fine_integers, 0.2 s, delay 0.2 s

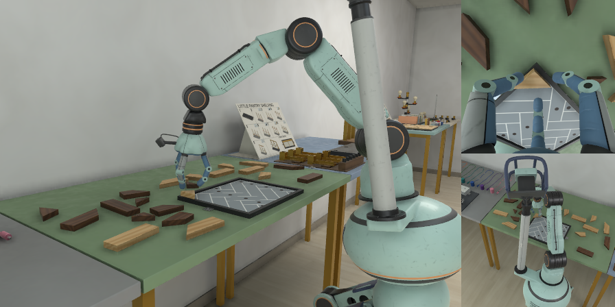R 416 344 858, 11 1 -99, 32 -95 3, 55, tips 0 -35 147, 31 18 147, -30 17 146. Base. Camera -335 1126 1130, 59 -79 -17, -80 -61 2
41564,34362,85808,30842,5076,1725,5452,0,-3537,14684,3073,1782,14691,-3022,1746,14641,0,0,0

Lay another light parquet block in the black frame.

41978,34240,85755,28721,4707,894,5494,0,-3560,14681,3112,1812,14685,-3067,1767,14634,-13,-12,-1
